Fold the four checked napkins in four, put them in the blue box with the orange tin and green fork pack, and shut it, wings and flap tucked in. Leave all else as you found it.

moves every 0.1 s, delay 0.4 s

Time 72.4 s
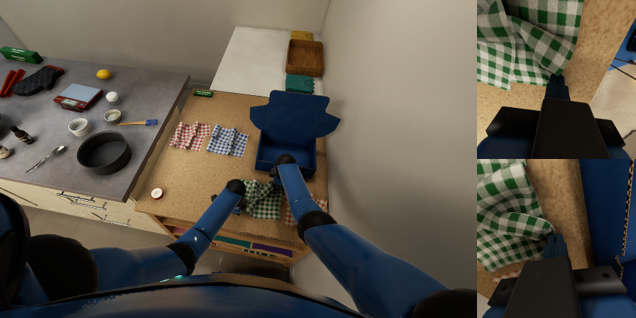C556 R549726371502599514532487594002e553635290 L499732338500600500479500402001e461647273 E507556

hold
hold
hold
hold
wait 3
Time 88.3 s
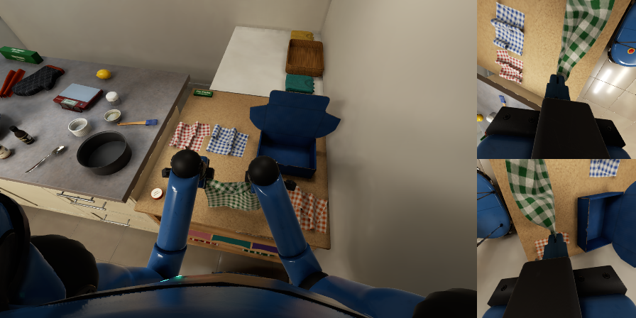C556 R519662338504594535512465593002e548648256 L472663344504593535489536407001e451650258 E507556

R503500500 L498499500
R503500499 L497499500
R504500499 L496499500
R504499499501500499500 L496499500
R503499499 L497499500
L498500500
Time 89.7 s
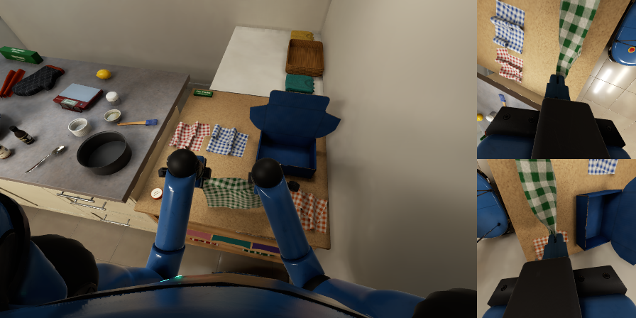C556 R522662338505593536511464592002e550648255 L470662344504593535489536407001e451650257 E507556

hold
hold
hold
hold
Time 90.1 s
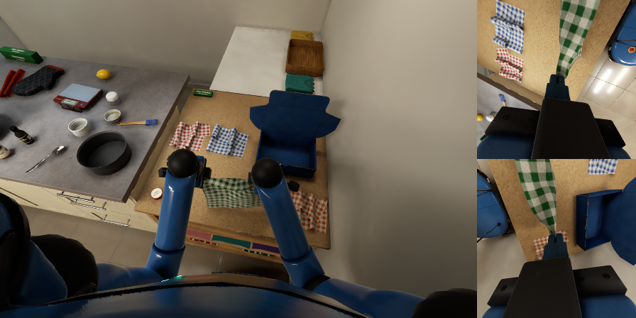C556 R522662338505593536511464592002e550648255 L470662344504593535489536407001e451650257 E507556

hold
R500498497 L499498497501500500500
R499497494 L499497494
R499496490501500500500 L499496490502501500500
R499494486502500500500 L498494487
R498492483503500500500 L497492483503500500500
R498492482503500500500 L497492481503500500500
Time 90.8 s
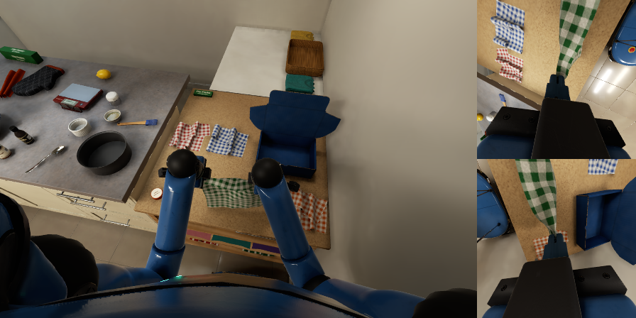C556 R522662337505593536511463592002e550648254 L470662343504593536489536407001e451650256 E507556

R499493482502500500500 L498492483503500500500
R499494485502500500500 L498493486
R499496490 L498496490501500500500
R499497494 L499498494501500500500
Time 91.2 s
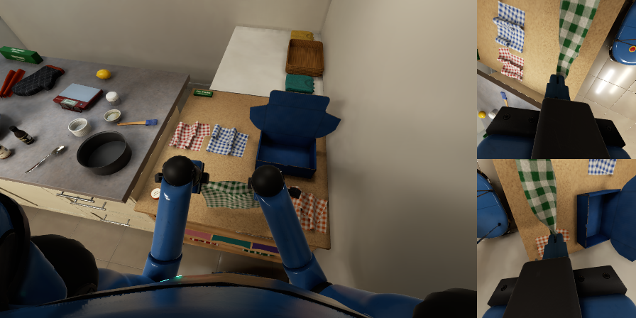C556 R521659331505592539511460591002e552649249 L469659337505592539488540409001e449650249 E507556

L500498497
L500499499
hold
hold
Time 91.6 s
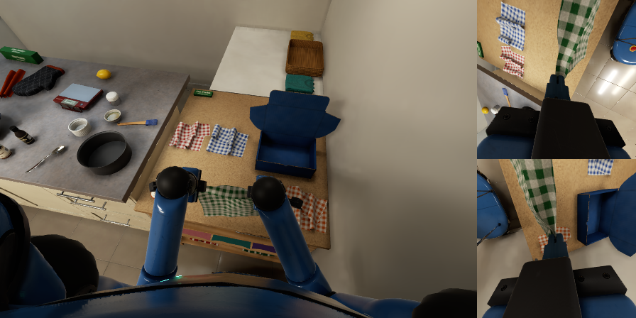C556 R521657325505591542511458590002e553650246 L468657331505591542488542410001e447649244 E507556

hold
hold
B500501500
B500507500
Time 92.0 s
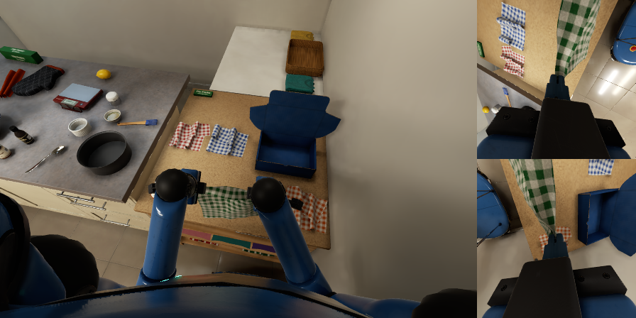C556 R521656325505591541511458590002e553650246 L468656331505591542488542410001e447649243 E507556

B500518500
R498499500 B500529500
B500538501
B500544501
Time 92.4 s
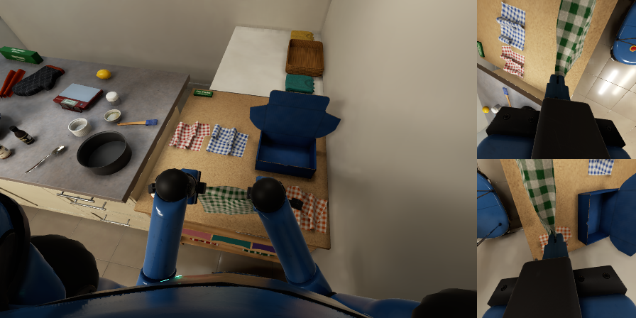C556 R520656325504591541511458590002e552650246 L468656331505591542488542410001e446649244 E507556

B500546501
B500542501
B500535500
B500526500
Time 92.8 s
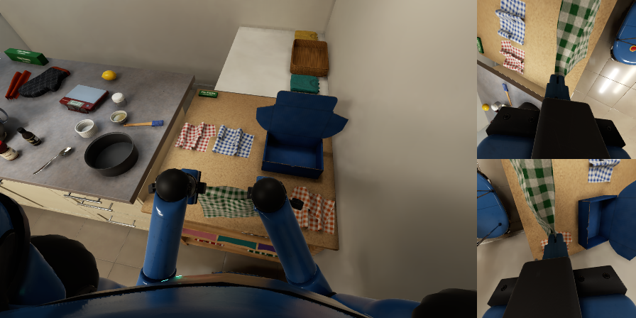C556 R520656325504591541511458590002e549650246 L467656331504591542488542410001e443649244 E507556

B500514500
hold
hold
hold
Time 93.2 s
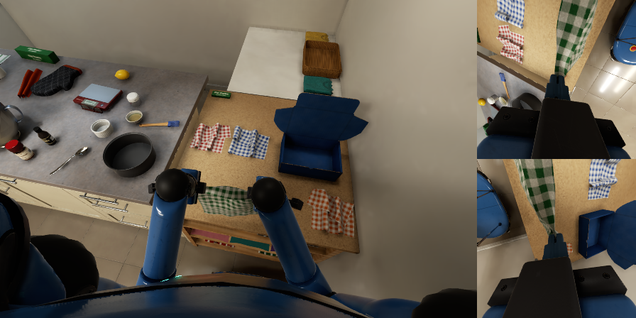C556 R521656324505591541511458590002e554649246 L469657331505591542489542410001e448649243 E507556

hold
hold
hold
hold
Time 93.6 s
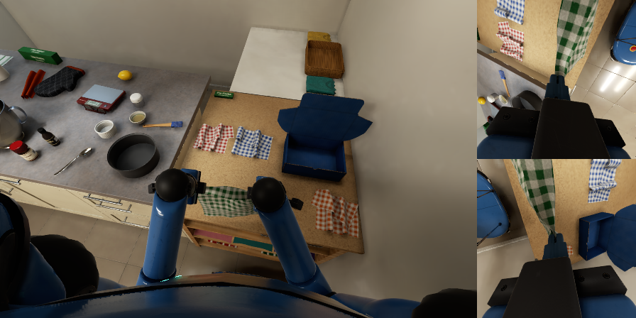C556 R521656325505591541511458590002e553650246 L468656331505591542488542410001e447649244 E507556

hold
hold
hold
hold
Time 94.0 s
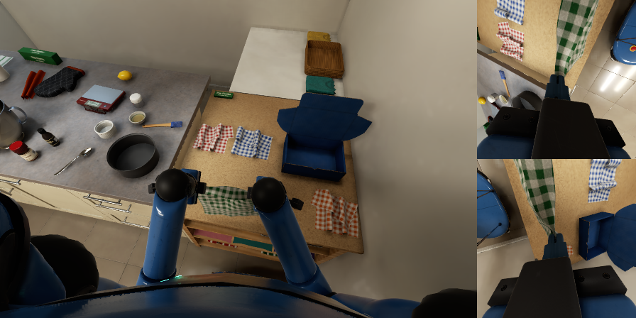C556 R521656325505591541511458590002e554650246 L468656331505591542488542410001e448649243 E507556

hold
hold
hold
hold
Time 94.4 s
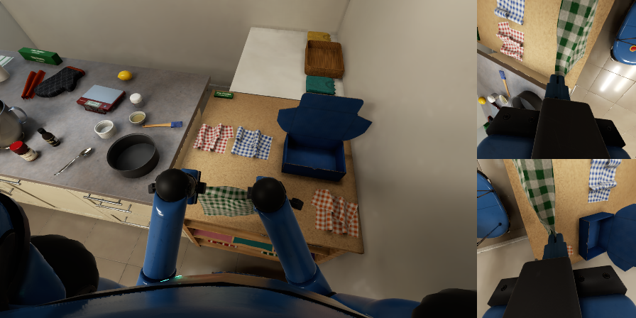C556 R521656325504591541511458590002e553650246 L468656331505591542488542410001e447649244 E507556

hold
hold
hold
hold
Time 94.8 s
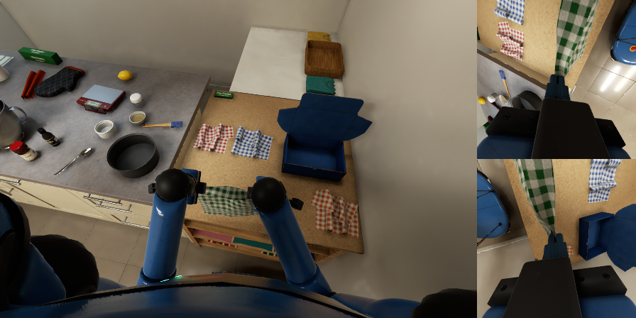C556 R521656325505591541511458590002e553650246 L468656331505591542488542410001e447649244 E507556

hold
hold
hold
hold
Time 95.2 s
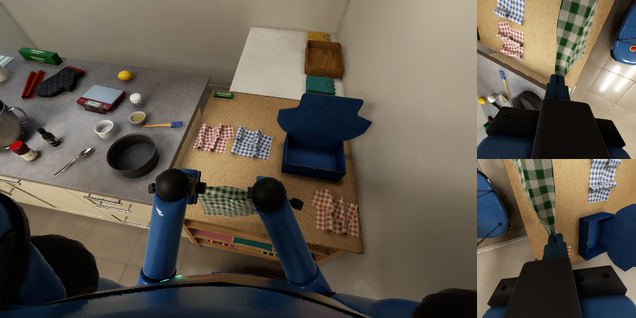C556 R521656325505591541511458590002e553650246 L468656331505591542488542410001e447649244 E507556

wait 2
R500500500 L500500500
R500503501 L500503501
R501506503499500500500 L500506503499500500500
R501511506498500500500 L501511506498500500500
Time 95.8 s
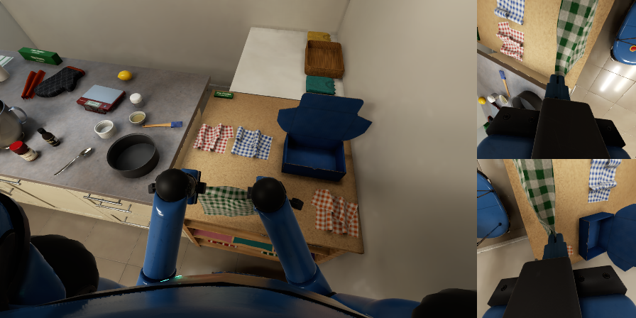C556 R521656325505591541511458590002e553650246 L468656331505591542488542410001e447649244 E507556

R501515509497500500500 L502515510497500500500
R502517512497501500500 L502518513496500500500
R502518514497501500500 L502518515496500500500
R502518517496500501500 L502518517496500500500
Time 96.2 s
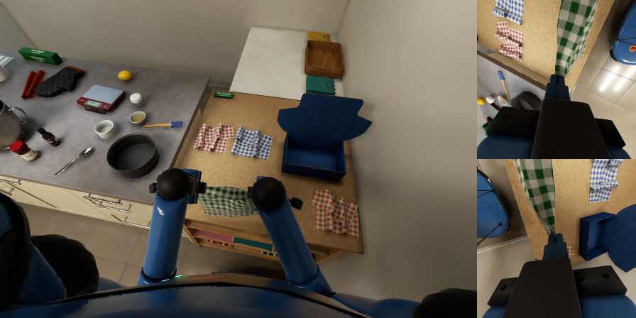C556 R521659326505592540511460591002e553650246 L468659332505591540488541409001e447649244 E507556

R502516519496500501500 L502516519496500500500
R503515519496500500500 L502515520496500501500
R503515520496500500500 L503515520496500501500
R502515520496500501500 L503515520496500500500
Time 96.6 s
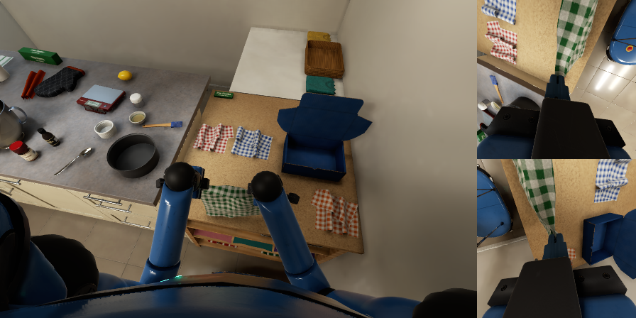C556 R522667332504594534512465593002e552649249 L469667339505594534488535407001e449650250 E507556

R502515520496500501500 L502515520495500500500
R502516519495500501500 L502516519495500501500
R503516518495500501500 L502516518496500501500
R502517518496500501500 L503517518496500500500
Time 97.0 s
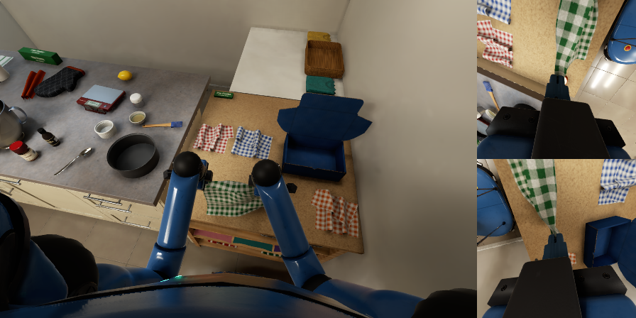C556 R523674341504596528512472595002e550648256 L470675348504596528488528405001e451650260 E507556

R502517518496500500500 L503517518495500500500
R502517517495500500500 L502517517495500501500
R503517517495500501500 L502517517496500501500
R503517517496500501500 L502517517496500501500
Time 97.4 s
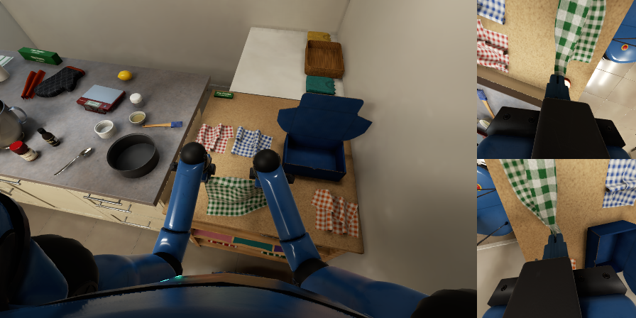C556 R524682350503598521512479597002e548646265 L471682356503598521488521403001e453648269 E507556

R502517517496500501500 L502517517495500501500
R502516515496500500500 L502516515496500500500
R502513513496500500500 L502514512497500500500
R501509509 L501510509498500500500
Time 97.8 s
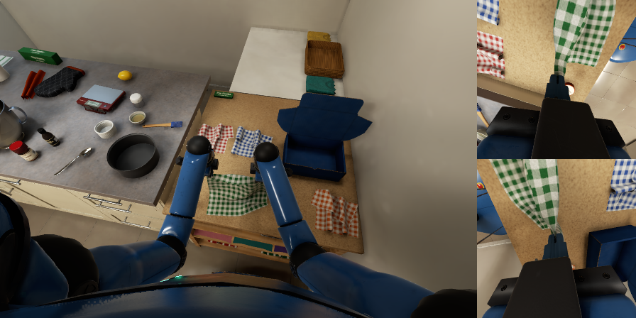C556 R525690357502599513512487598002e547643274 L472690364502599513488513402001e455646279 E507556

R500506505499500501500 L500505505498500500500
L500502502
R500500500
hold
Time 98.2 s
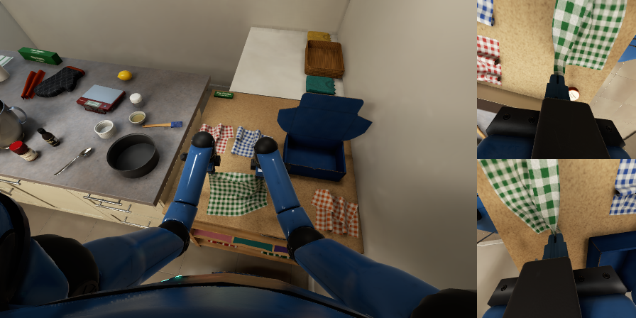C556 R526696363501600508512492599002e546639281 L473697370501600508488508401001e457643287 E507556

hold
R500499500
R500499500499500500500
hold
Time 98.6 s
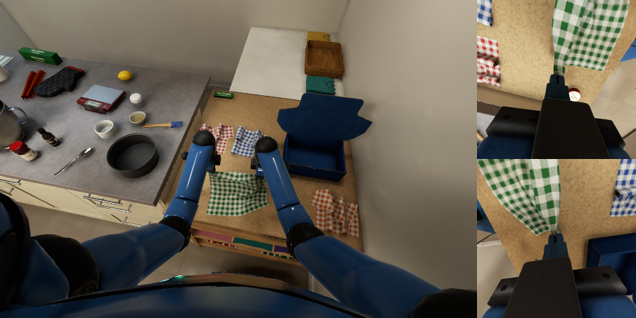C556 R526697364501600508512492599002e546639282 L473697371501600507488507401001e457642288 E507556

Re500503500 Le500503500
Re500507500 L500499500e500507500
R500499499e500510500 Le500510501
Re499512501 Le501512501
R500499500e499515501 L500499500e501515502
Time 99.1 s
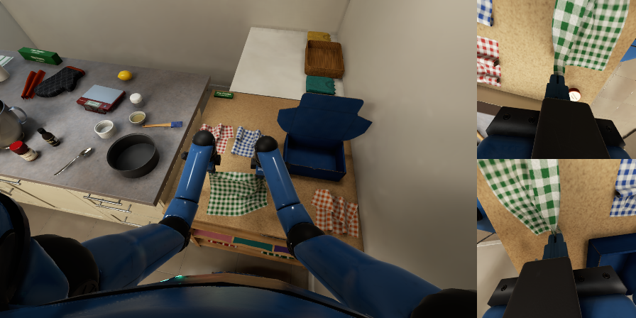C556 R526697364501600507512493599002e546639283 L473697371501600507488507401001e457643288 E507556

Re499517502 Le501517502
Re499518502 Le501518503
Re499518503 Le501518504
Re499518503 Le501518504
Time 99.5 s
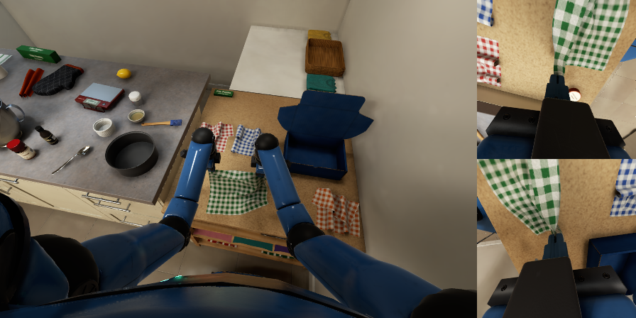C556 R526692364501600507512493599002e546639283 L473692371501600507488507401001e457643289 E507556

Re499518504 Le501518504
R500500500e499517504 Le501517505
Re499515504 Le501515505
Re499513504 L500500500e501513504
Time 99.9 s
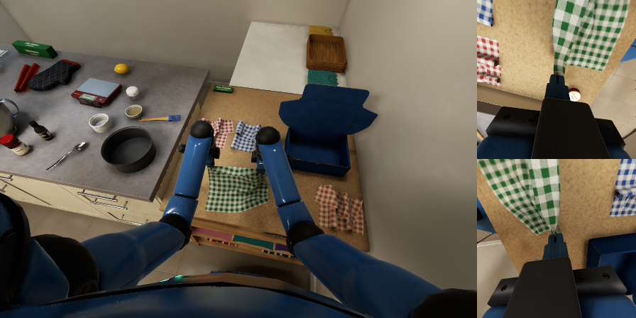C556 R526683364501600507512493599002e545639284 L473683371501600507488507401001e457643290 E507556

Re499511503 Le501511504
Re499509502 Le501509503
R500501499
Re499503501 Le501503501
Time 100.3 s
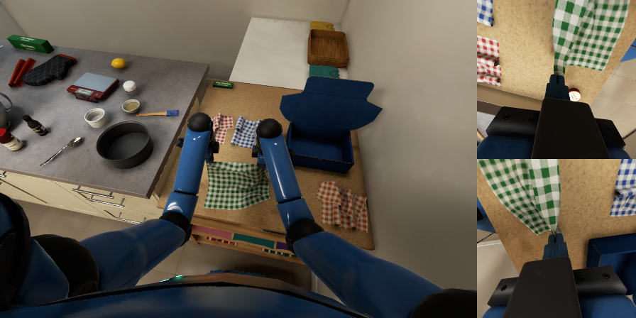C556 R526675364501600507512493599002e545638285 L473675371501600507488507401001e457641292 E507556

R500500500
hold
hold
hold
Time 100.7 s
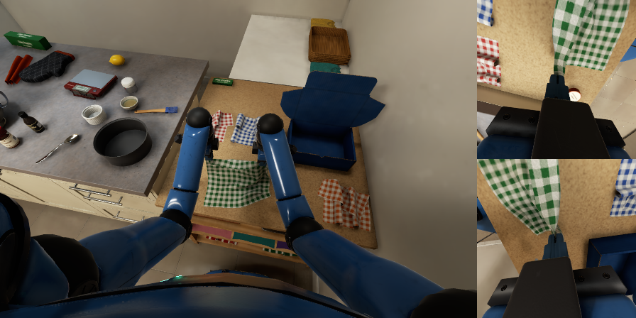C556 R526671364501600507512493599002e545637286 L473671371501600507488507401001e458640293 E507556

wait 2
R500501503 L501502502
R501503507 L501503506
R502505512500499500500 L502505511500499500500
R503507517 L502507514
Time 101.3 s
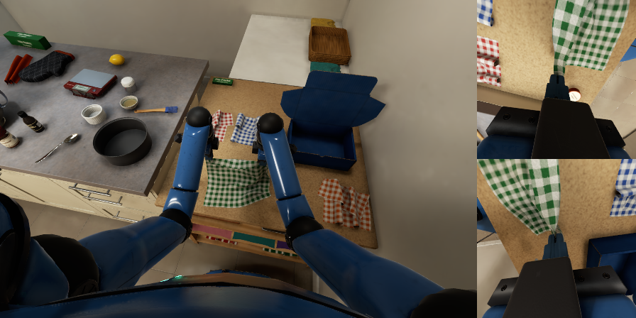C556 R526671364501600507512493599002e545636286 L473671371501600507488507401001e458640293 E507556

R504508521500499500500 L503508518499498501500
R504508523500498500500 L503508521
R504509524500498500500 L504509521500499500500
R503509523500498500500 L504509520500498500500
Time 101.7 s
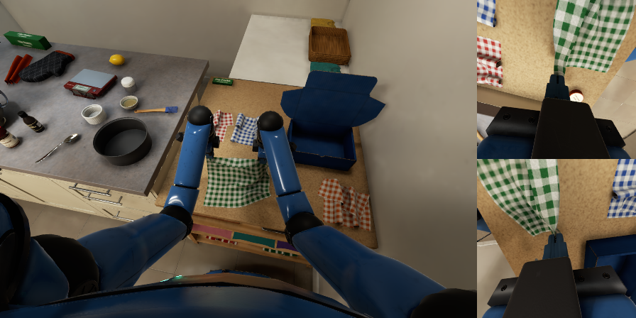C556 R527673369501600506512493599002e545634290 L474673375501600507488507401001e458638296 E507556

R503508521 L503508518
R503506518500499500500 L502507516500499500500
R503504513 L502505512
R502503508 L501502507
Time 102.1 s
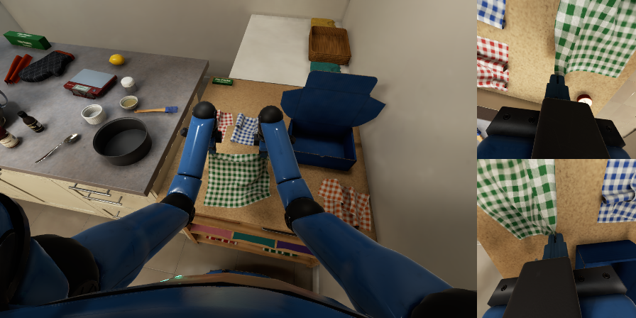C556 R528677380501600506509494599002e544627298 L475677384500600505491505401001e460633304 E507556

L501500503
R500500500 L500500500
hold
hold
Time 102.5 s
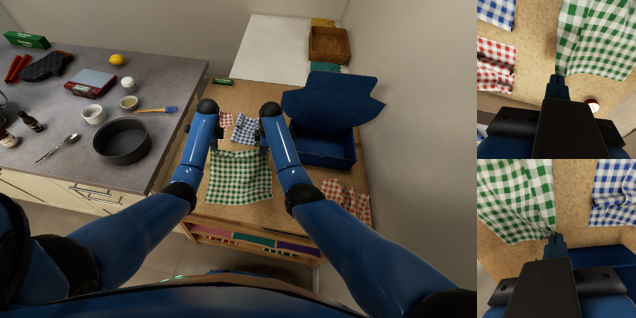C556 R529680386500600506508494600002e544622304 L476680390500600505492505400001e461630309 E507556

hold
hold
R500505500e499504501 L500505500e500505500
R500513500e499512501 L500513500e500513500
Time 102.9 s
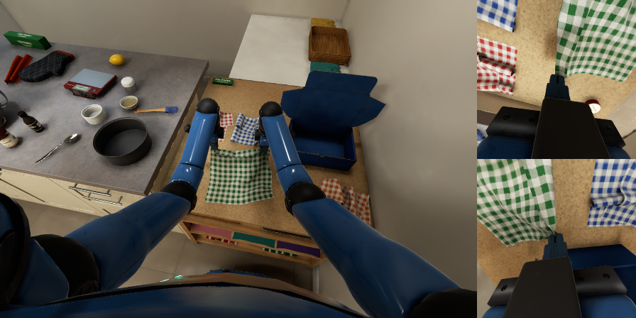C556 R529680386500600506508494600002e544622304 L476680390500600505492505400001e461630309 E507556

R500520500e499518501 L500520500e500519500
R500523500e499520501 L500523500e500520500
R500522500e499519501 L500523500e500520500
R500518499e499519501 L500519500e500519500
R500511499e499518501 L500511499e500518501
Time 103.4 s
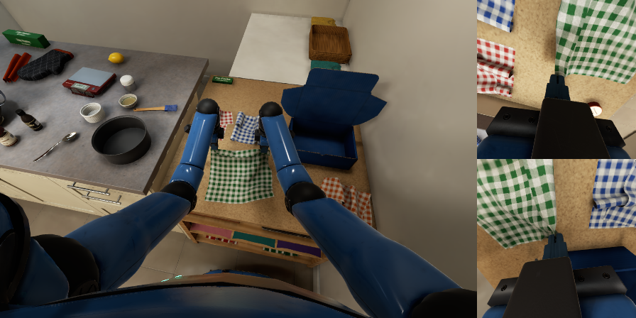C556 R529681386501600506508494600002e544622305 L476681390500600505492505400001e461630309 E507556

hold
hold
hold
hold
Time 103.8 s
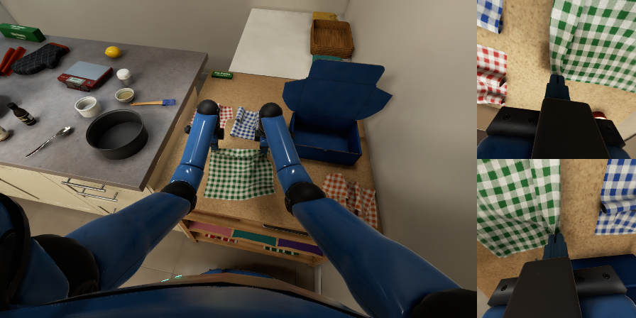C556 R529680386501600506508494600002e544622304 L476680390500600505492505400001e461630309 E507556

hold
R500501502500499500500 L500500502500499500500
R500501506 L501501505
R501502510501499500500 L501502508501499500500
R502504513502499500500 L501504511502499500500
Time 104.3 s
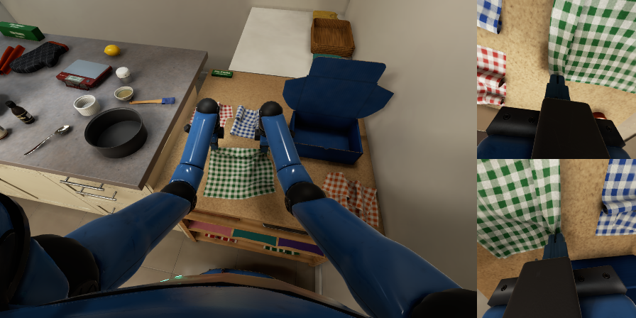C556 R529680386501600506508494600002e544622304 L476680390500600505492505400001e461630309 E507556

R502506515502499500500 L501506513502498500500
R502507516502498499500 L502508514503498500500
R502509516504498499500 L502509513504498500500
R501510514505499500500 L501510511504498499500
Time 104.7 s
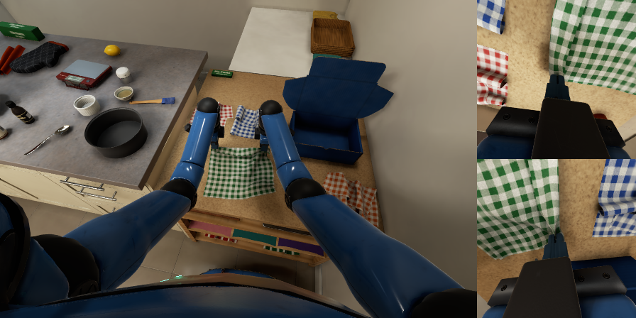C556 R530681389501600507506493600002e544619308 L477681393500600506494506400001e461628311 E507556

R501511512504499500500 L501510510504499499500
R501510510504498500500 L501509508505499500500
R501507507504499500500 L501508505504499500500
R501505504 L501506503
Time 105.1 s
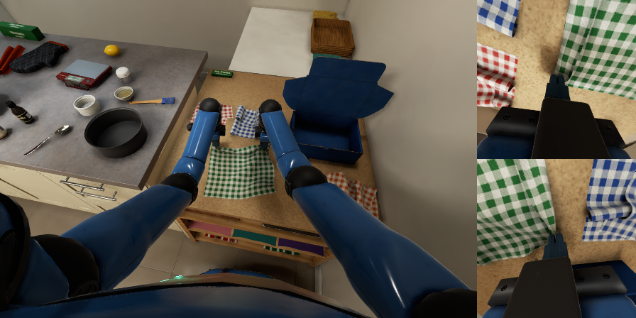C556 R531685396501599511504489599002e544612312 L477685398500599511497511401001e462625314 E507556

R500503502501500500500 L500502502501500500500
L500500500
R500500500
hold
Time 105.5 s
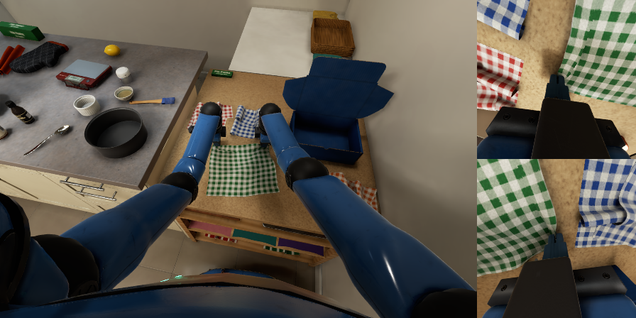C556 R531689400501599516502484599002e544608315 L478689402500599516498516401001e462625314 E507556

hold
hold
hold
L501500500
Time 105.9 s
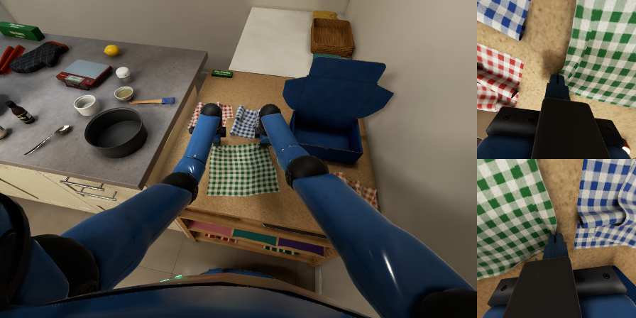C556 R531689401501599517502483599002e544608315 L478689402500599517498517401001e462625314 E507556

hold
hold
hold
hold
R500500500500500500538
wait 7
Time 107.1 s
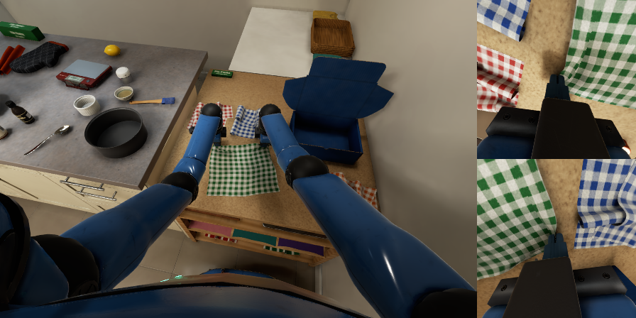C556 R531689401501599517502483599012e544608315 L478689402500599517498517401001e462625314 E507556

hold
hold
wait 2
R501500500
hold
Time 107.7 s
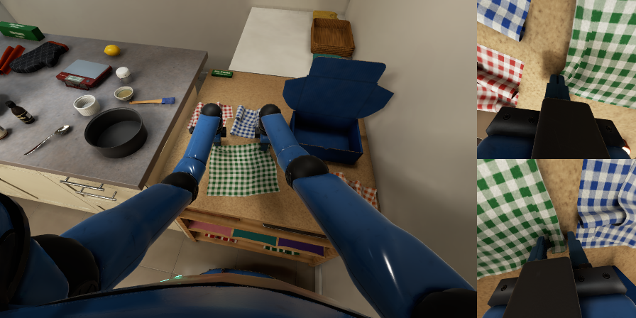C556 R531689401501599517502483599040e544608315 L478689402500599517498517401001e462625314 E507556

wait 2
R500496500
R500493501
R500489501
R501486501
R501484499498499500500
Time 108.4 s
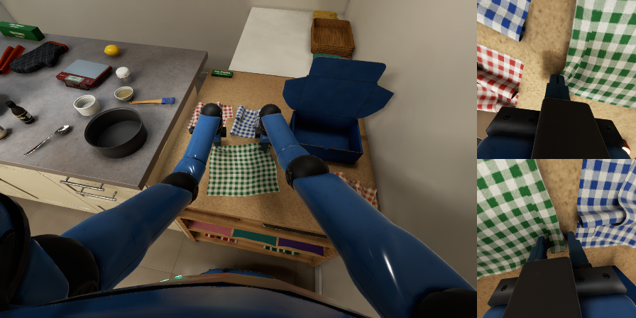C556 R531689401501599517502483599040e544608315 L478689402500599517498517401001e462625314 E507556

R502483496496499500500 L500499500
R504484492496499500500
R505488490496499500500
R505492491496499500500
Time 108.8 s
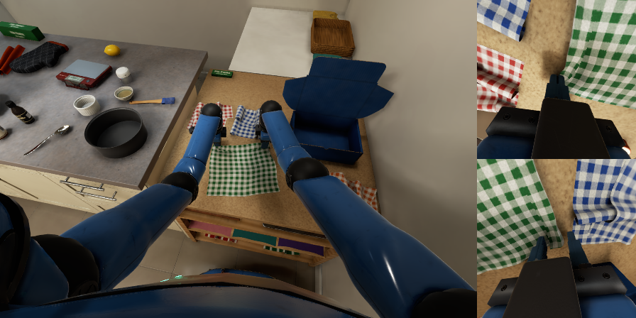C556 R531684401501599517502483599040e544610315 L478689402500599517498517401001e462625314 E507556

R503494493
R502498496
hold
R500499500
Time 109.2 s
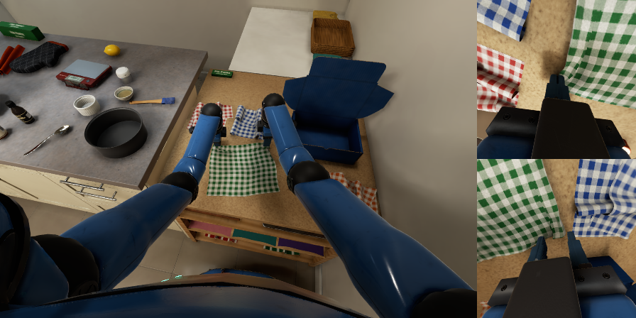C556 R533678398501599511501489599040e545612313 L478689402500599517498517401001e462625314 E507556

hold
L500500500500500500539
hold
hold
